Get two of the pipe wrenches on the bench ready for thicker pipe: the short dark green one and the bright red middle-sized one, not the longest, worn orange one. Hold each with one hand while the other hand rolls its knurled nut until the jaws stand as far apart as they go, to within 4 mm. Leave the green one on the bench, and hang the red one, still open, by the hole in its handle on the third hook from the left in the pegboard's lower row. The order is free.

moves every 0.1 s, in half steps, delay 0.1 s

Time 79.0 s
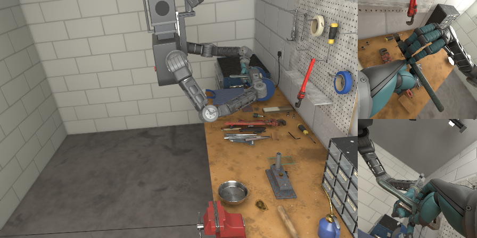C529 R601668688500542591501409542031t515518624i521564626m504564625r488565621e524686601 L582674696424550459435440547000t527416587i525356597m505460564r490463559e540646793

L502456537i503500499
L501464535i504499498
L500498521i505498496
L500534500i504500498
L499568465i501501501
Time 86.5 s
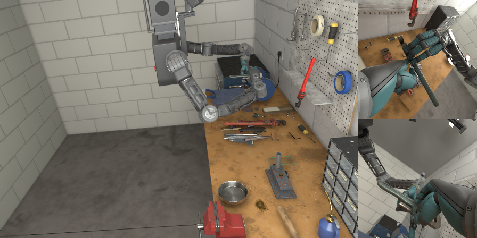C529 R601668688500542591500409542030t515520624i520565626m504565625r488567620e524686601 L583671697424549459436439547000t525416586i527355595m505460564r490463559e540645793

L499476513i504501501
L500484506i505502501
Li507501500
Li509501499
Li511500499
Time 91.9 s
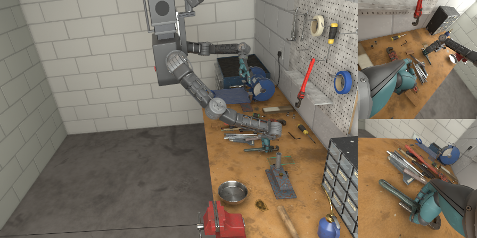C529 R610757607500600501501499600016t514531622i520559624m504564625r488563619e533672588 L583674708424550459435441548000t525416587i527356597m505460564r490463559e535646799

R494502500t502509498i500493498m500493498r500502502
Rt503506498i500492497
Rt503510497i499488496m500494499r500501502
Rt503512495i499487496m500494499
Rt503513495r500498500
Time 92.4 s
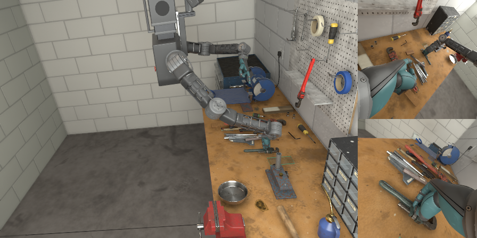C529 R609757607500600501501499600000t515544619i521551623m504555622r488563621e533672588 L583674708424550459435441548000t525416587i527356597m505460564r490463559e535646799

R500504500t503514494i499486494m500495499r500498500
Rt503513495i498486494
Rt502504499i497492498m500499501
Rt501495503i496501502m500501502r500501501
Rt501490504i498504503m500501502r500501501
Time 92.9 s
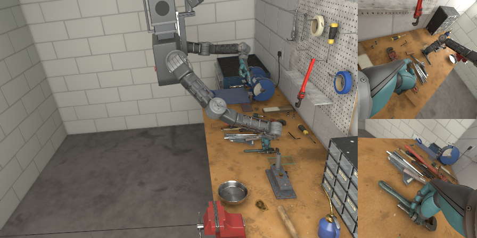C529 R609757607500600501501499600000t513546619i523545623m504552623r488561621e533672588 L583674708424550459435441548000t525416587i527356597m505460564r490463559e535646799

Rt502490503i500504502m500502502r500502501
R498502501t502485503i502515504m500510502r500506500
R498500501t502479502i503527504m500521502r500512500
R496502501498502499500t501478501i501528501m500524501r500514500
R496504499498506499500t501480501i499520499
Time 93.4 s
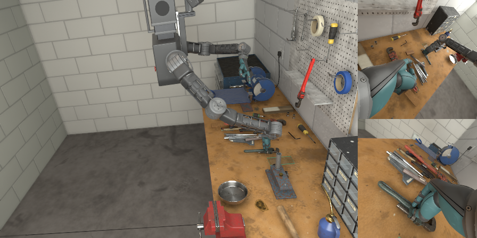C529 R610757607500600501501499600021t514530623i523565628m504566626r488571622e533672587 L583674708424550459435441548000t525416587i527356597m505460564r490463559e535646799

R495504497499506498500i498509498
R500498500501506498500t501497501
R499498498499508498500t500501501i499500499
R498500499499508498500t500503501
R499500498499506498500t500502500
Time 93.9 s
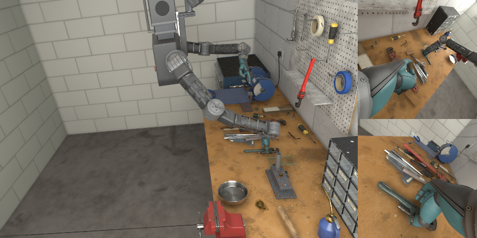C529 R609757606501600500507500600048t515515624i521578626m504577626r488578622e529673585 L583674708424550459435441548000t525416587i527356597m505460564r490463559e535646799

R498500501499504498500
R500500500
hold
hold
hold
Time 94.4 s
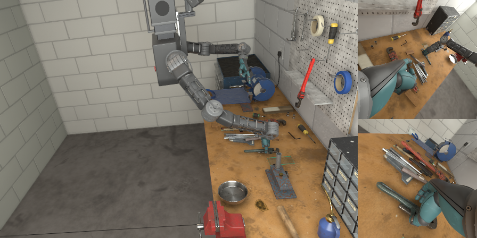C529 R609757606502600499509500600046t515516624i521578626m504577626r488578622e528673584 L583674708424550459435441548000t525416587i527356597m505460564r490463559e535646799

hold
hold
hold
R498500501
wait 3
R500502500
R499506498
R499510498
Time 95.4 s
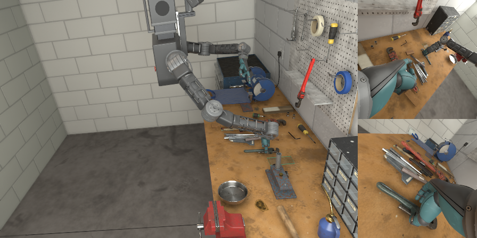C529 R608757606502600499509500600046t515516624i521578626m504578626r488578622e528673584 L583674708424550459435441548000t525416587i527356597m505460564r490463559e535646799

R499510498
R500510500
R500510500
R500510500
R500510500
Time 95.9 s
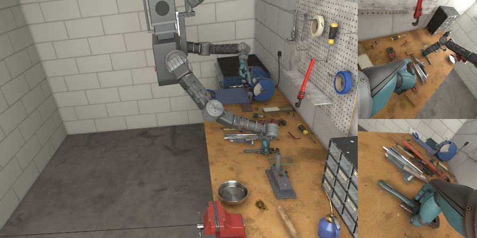C529 R608760606502600499509500600046t515516624i521578626m504578626r488578622e529674586 L583674708424550459435441548000t525416587i527356597m505460564r490463559e535646799

R500510500
R500500500
hold
hold
hold
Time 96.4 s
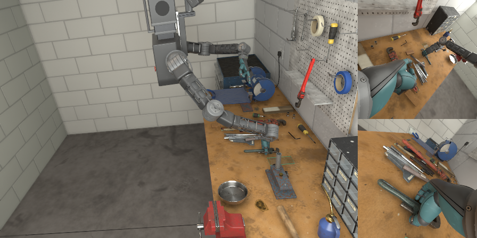C529 R608761606502600499509500600046t515516624i521578626m504577626r488578622e529674586 L583674708424550459435441548000t525416587i527356597m505460564r490463559e535646799

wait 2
Rt500505500i500495500m500495500r500495500
Ri500494500
Ri500494500m500494500r500495500
Rt500499500i500494500m500494500r500495500
Ri500494500m500494500r500495500
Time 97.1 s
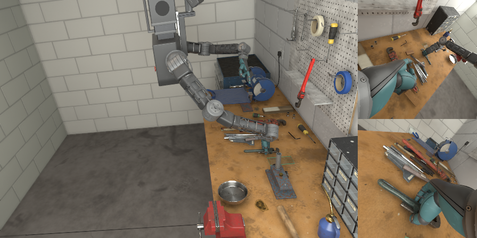C529 R608761606502600499509500600037t515519625i521571626m504571626r488572622e529674586 L583674708424550459435441548000t525416587i527356597m505460564r490463559e535646799

Ri500494500m500494500r500495500
Ri500493500m500494500r500495500
Ri500493500m500499500r500500499
Rt500505499i500496499m500498499r500499500
Rt501518497i499492497m500496498r500498499
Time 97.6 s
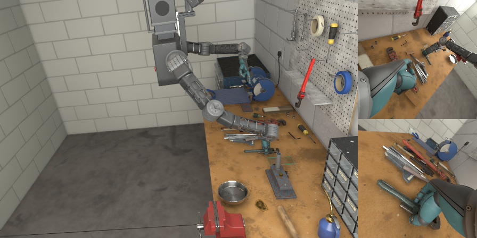C529 R608760606502600500509500600033t515517625i521565626m504566626r488568621e529674586 L583674708424550459435441548000t525416587i527356597m505460564r490463559e535646799

Rt502529493i499486495m500492497
Rt503532491i499483494m500491497r500496499
R500500500t502531491
Rt502531491i500482494m501489497
Rm501489496
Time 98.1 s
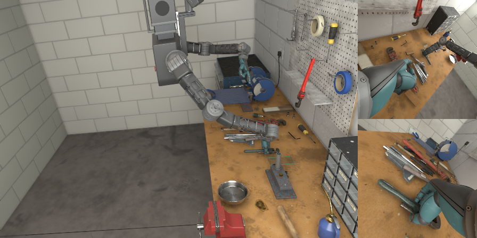C529 R608761606502600499509500600030t516520624i521564626m504564626r487567621e529674586 L583674708424550459435441548000t525416587i527356597m505460564r490463559e535646799

Rr501496499
Rt501529491i499484494m500491496
Rt500523494i499487496m500493497r500497499
R500498500
R500492500
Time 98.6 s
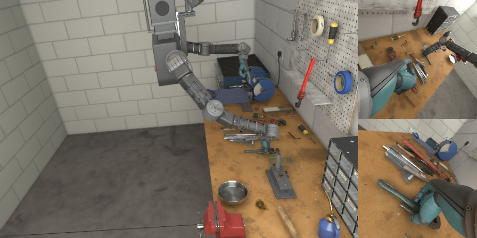C529 R608761606502600499509501600030t516519624i522564626m504564626r487567621e529674586 L583674708424550459435441548000t525416587i527356597m505460564r490463559e535646799

R501478502
R501456504t500526493i499485495m501492497
R505430509502500499500t501529492i499484494m501491496
R503406520504500501500t501532490i498482493m501490496r501496499
R499398535513500501500
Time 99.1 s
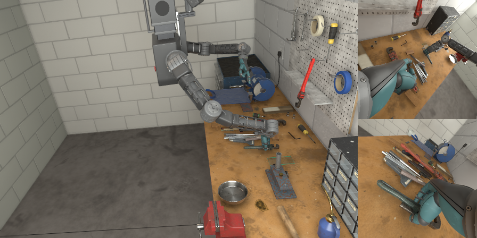C529 R608749608502600500509500600030t516519624i521564626m504564625r488567621e525671580 L583674708424550459435441548000t525416587i527356597m505460564r490463559e535646799

R498396552521500500500
R493404566529498500500i500482494
R495408578535496499500
R493412581539496498500e489506499
R492414585541498499500e493510504
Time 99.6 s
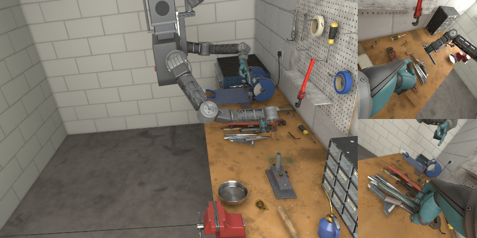C529 R607726625503597524507475597030t516519624i521564626m504564625r488566621e521671576 L583674708424550459435441548000t525416587i527356597m505460564r490463559e535646799

R492416585542498501500e492514510
R494416585541498499500e497520518
R492416585541496499500e498522523
R492416585541496499500e499524527
R492416585541496499500e500526531
